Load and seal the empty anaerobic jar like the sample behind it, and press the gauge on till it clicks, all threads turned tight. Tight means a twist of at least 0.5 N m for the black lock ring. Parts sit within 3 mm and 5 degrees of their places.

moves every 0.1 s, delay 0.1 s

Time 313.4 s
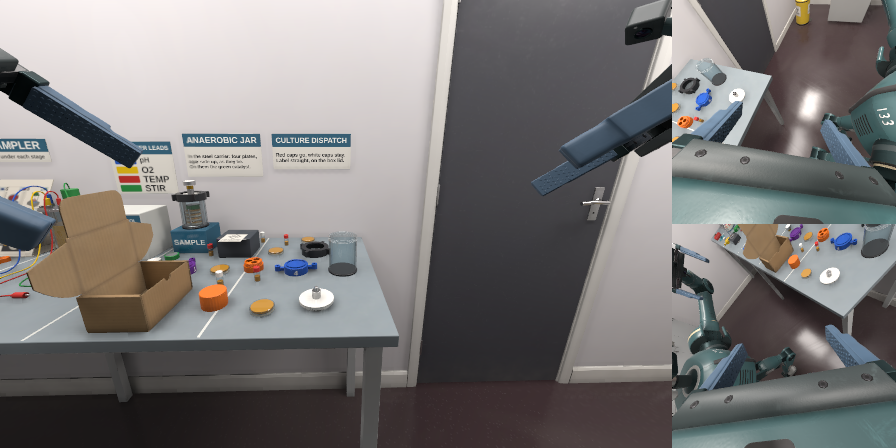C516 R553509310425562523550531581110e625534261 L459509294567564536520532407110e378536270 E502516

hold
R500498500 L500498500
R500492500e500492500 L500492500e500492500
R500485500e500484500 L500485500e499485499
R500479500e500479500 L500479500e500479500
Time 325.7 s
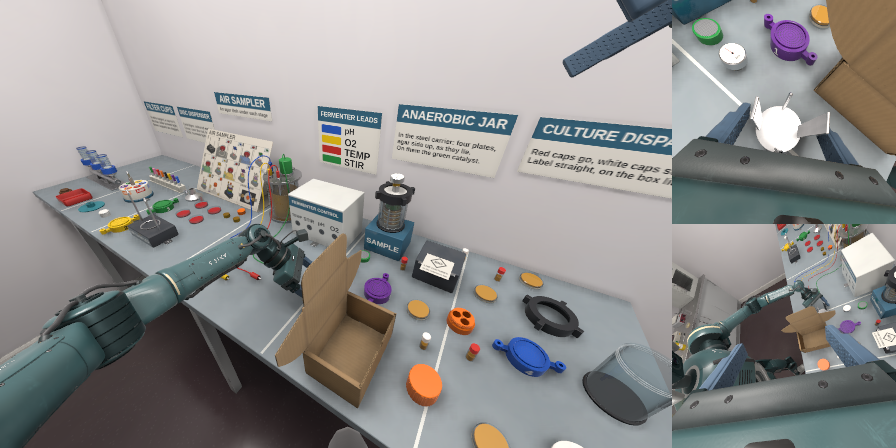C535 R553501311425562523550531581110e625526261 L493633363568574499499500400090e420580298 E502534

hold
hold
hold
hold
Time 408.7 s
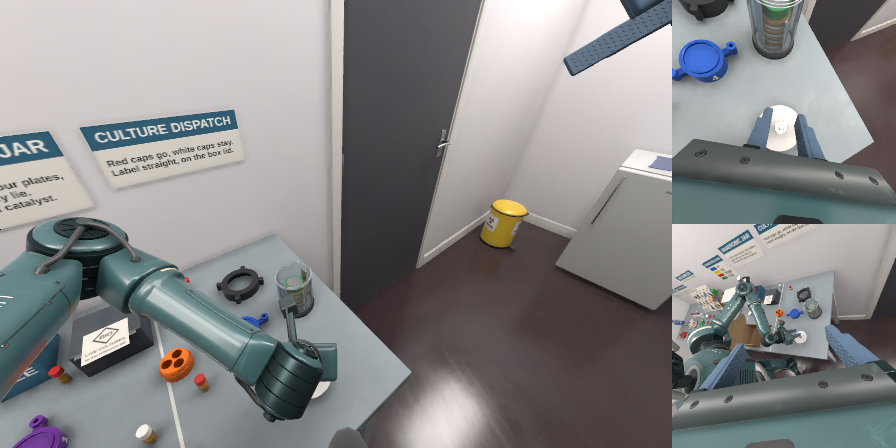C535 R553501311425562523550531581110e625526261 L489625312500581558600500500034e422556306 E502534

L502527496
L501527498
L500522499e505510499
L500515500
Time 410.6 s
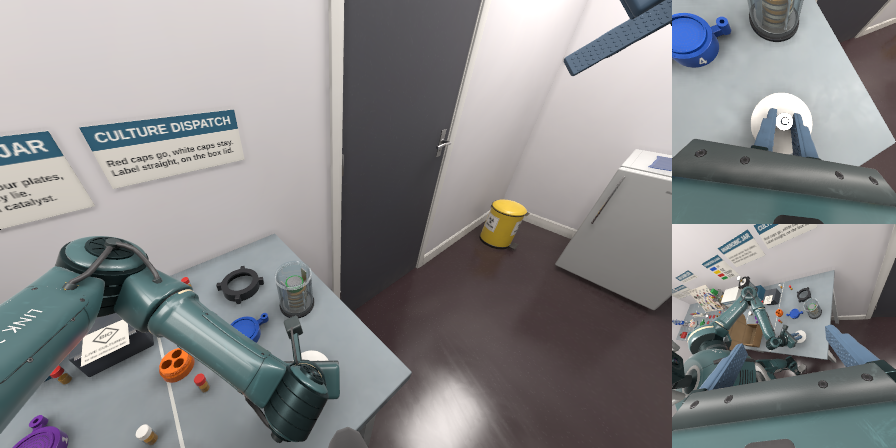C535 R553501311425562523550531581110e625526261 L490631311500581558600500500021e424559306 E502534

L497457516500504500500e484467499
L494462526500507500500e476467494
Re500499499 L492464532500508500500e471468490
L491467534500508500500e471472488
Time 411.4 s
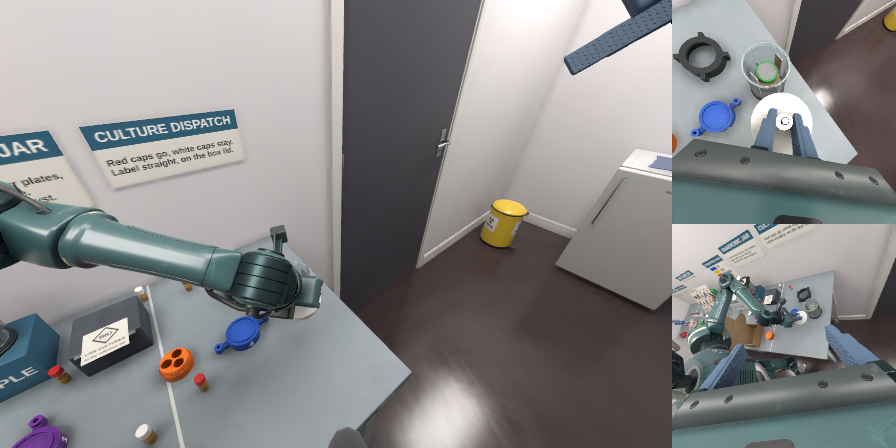C535 R553501311425562523550531581110e625525261 L484603334510582557598500482021e406538300 E502534

L494503522501504500500
L496502513501502500500
L498502506500501500500
hold
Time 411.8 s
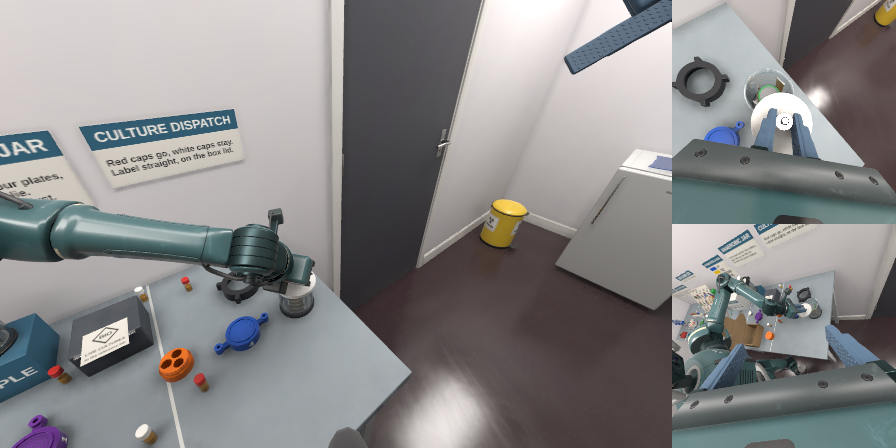C535 R553501311425562523550531581110e625525261 L482603344514581557597500475021e402538298 E502534

hold
hold
hold
L498501507
L495502516
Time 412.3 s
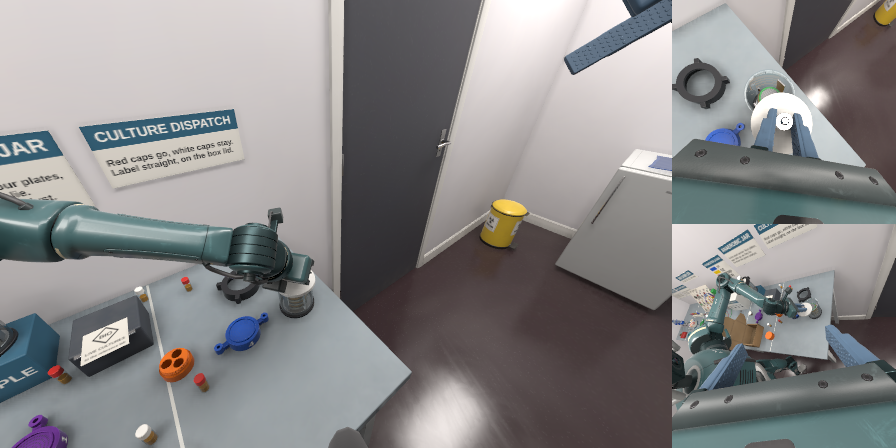C535 R553501311425562523550531581110e625525261 L481604345514581557597501475021e402538298 E502534

L493503525
L491504529
L493506524e503501502
L496508515
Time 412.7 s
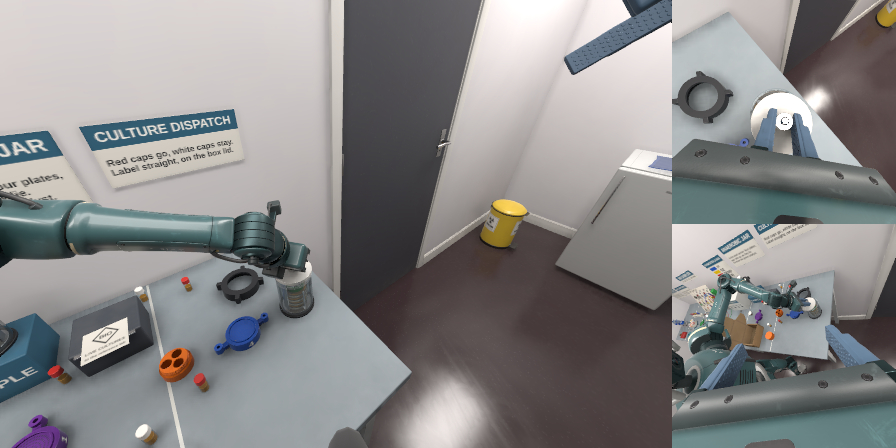C535 R553501311425562523550531581110e625525261 L478605356514581557597500475021e403540298 E502534

L498507506
L499507502
L500506500
L500506500
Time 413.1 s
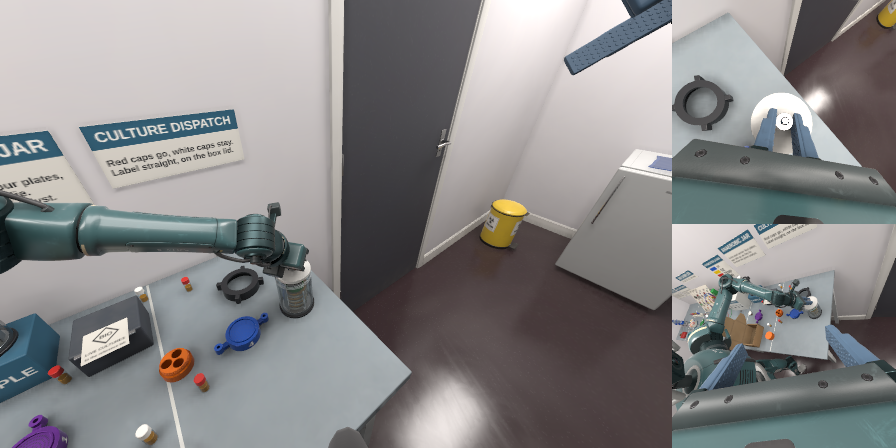C535 R553501311425562523550531581110e625525261 L478609359514581557597500475021e404541299 E502534

L500504500
L500504499
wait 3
L500500500500500500500
hold
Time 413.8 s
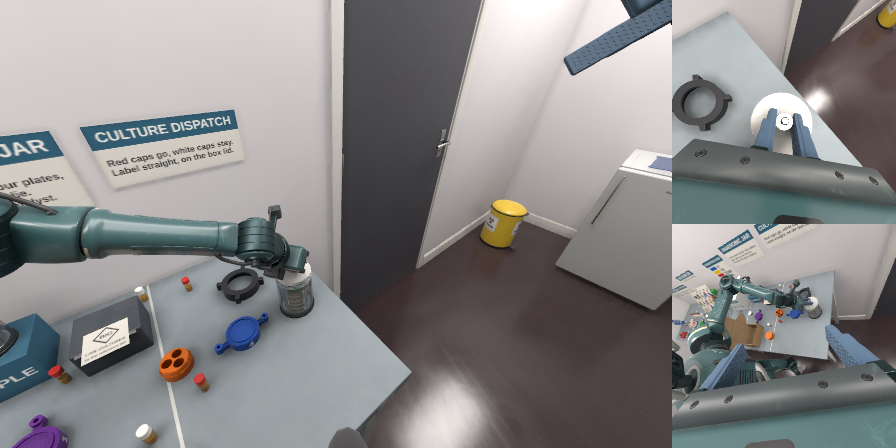C535 R553501311425562523550531581110e625525261 L478610359514581557597500475021e404542299 E502534

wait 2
R494510504501499501500 L500502500500500500540
R487522509503498502500 L500504500499500500540
R481534514504498504500 L500504500499500500540
R478540516504498505500 L501502499499500501540
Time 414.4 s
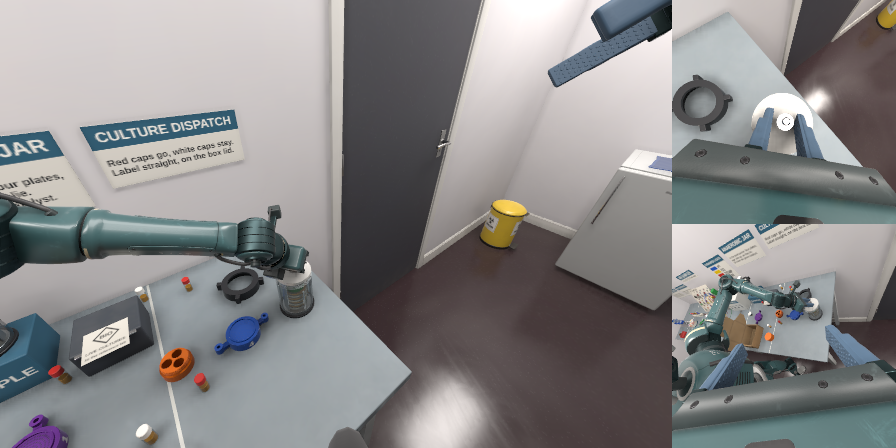C534 R550507313423559523548530583110e626530261 L478610359514581557597500475038e404542299 E502534

R477542517504497505500 L501491498500501501540
R475543518505497505500 L500478498500500500540
R475543517505497504500 L493468500498496499540
R476543516505497504500 L486471502495492498540
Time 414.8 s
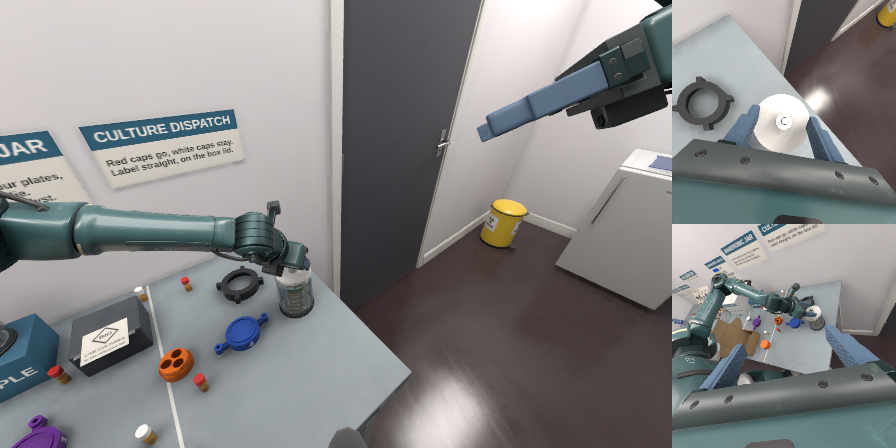C535 R540523319418553523542528586110e627537261 L477605358514581557597501475070e403540298 E502534

R476543517505497505500e498516505 L480484506494488497500e495488495
R476543517505497505500 L475498509492485497500
R475543517505497505500 L473505509491484497500
R475543517505498504500 L473506509492484497500
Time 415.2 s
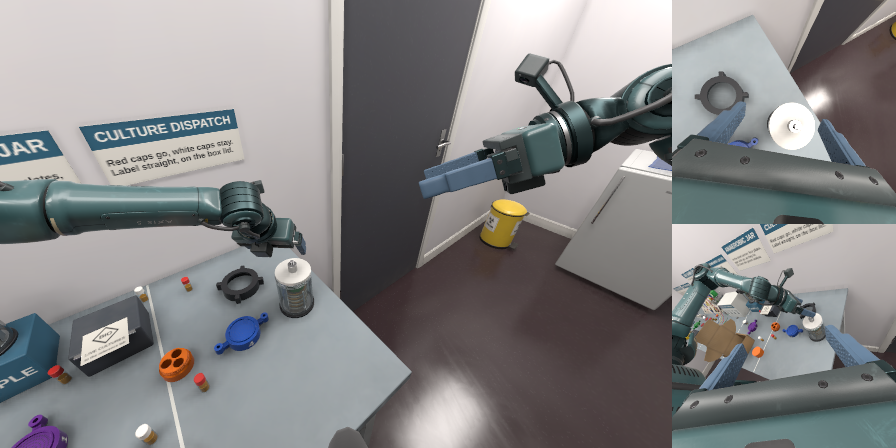C535 R530542327414545523536523590110e626544264 L469598361508586551600496492106e400535296 E502534

R476542517505498504500 L474509508492483497500
R476543517505497505500 L475512508491483497500
R476543517505497505500 L477515508491484497500
R476543517505497505500 L478516507492484497500
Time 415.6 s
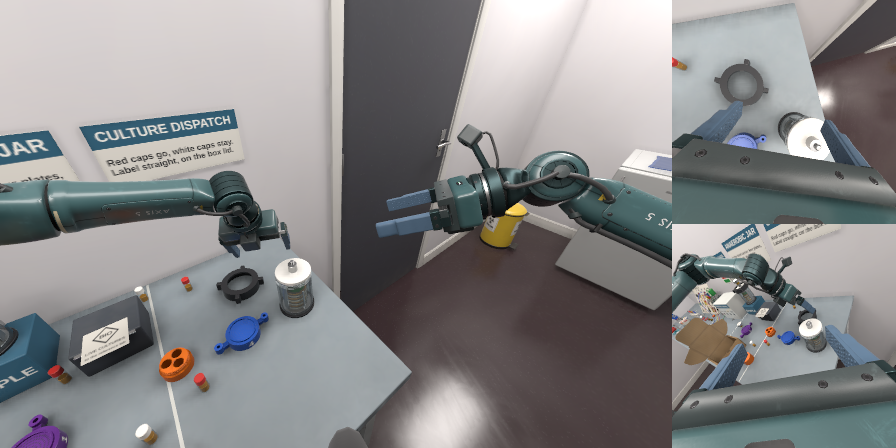C534 R519560334410537522531519593110e622555270 L458602365501592540598492517110e400537296 E502534

R477542516505497504500 L479518506492484497500
R477542516505497504500 L480519506491484497500
R476543516505497505500 L482520507491484497500
R475544516505498505500 L482521507492483497500
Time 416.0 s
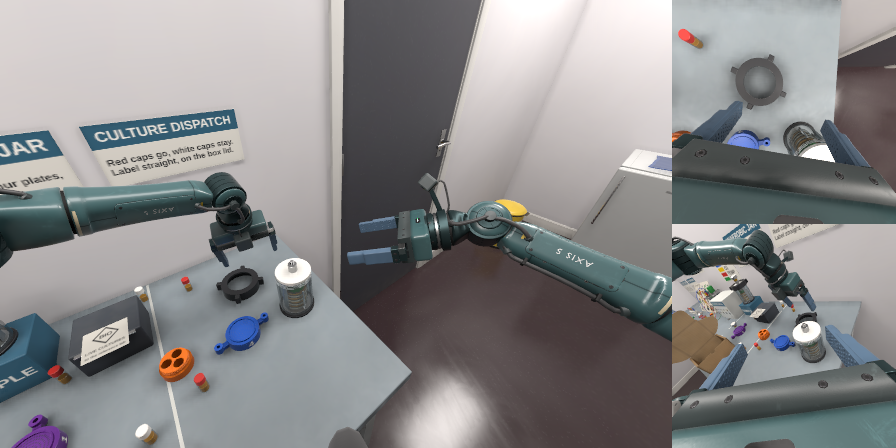C535 R509579341407530520525513596110e613569276 L449609368497596528591491541110e401541298 E502534

R475543516505498505500 L482521506492483497500
R476542516506497505500 L483520505491484497500
R477542516506497505500 L483520506491484497500
R477542516505497504500 L484520506492484497500
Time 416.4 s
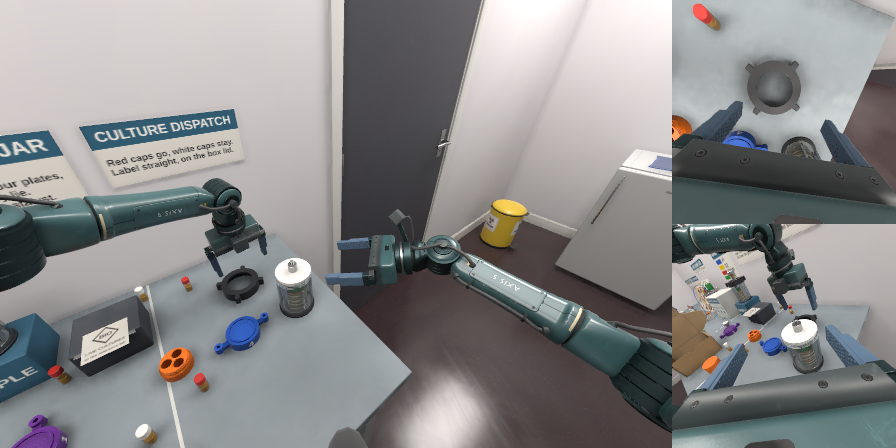C535 R498598348404521518520508598110e598585280 L442618371496599513577494564110e406547300 E502534

R477540515505498504500 L486518505493486497500
R480535514505498504500 L489515504494489498500
R487525510 L493510503496493499500
R492515506502500501500 L496505502498496499500
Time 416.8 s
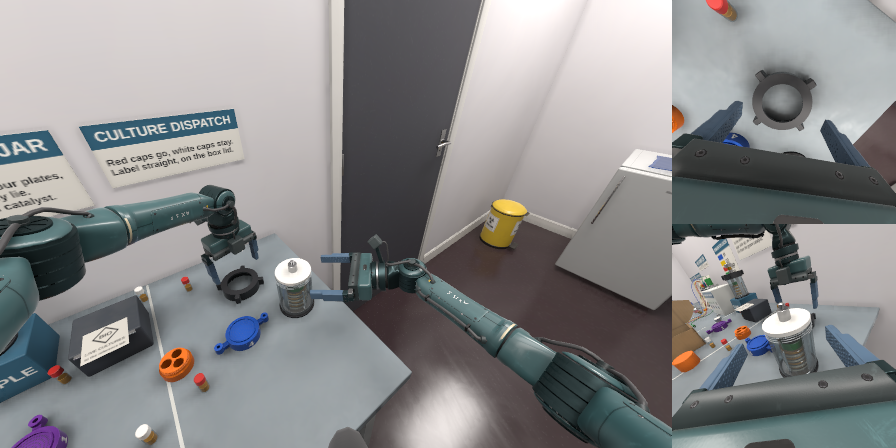C535 R488616355402513514515501599110e577596282 L435627373499600500561500579110e414554304 E502534

R497507503501500501500
R499503501
L500501500
hold
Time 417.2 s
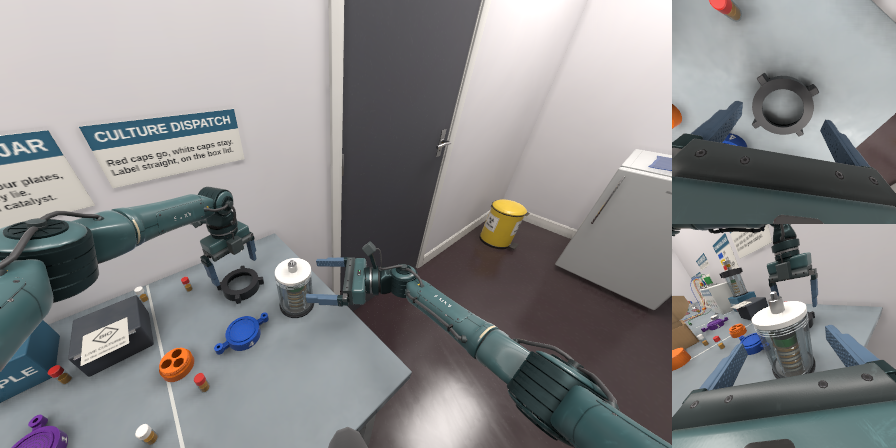C535 R486619356402512514514500599110e574596283 L435628374500600499559501581110e414554304 E502534

hold
hold
R493505501 L502510498500499500500
R485511502 L504520497501498500500
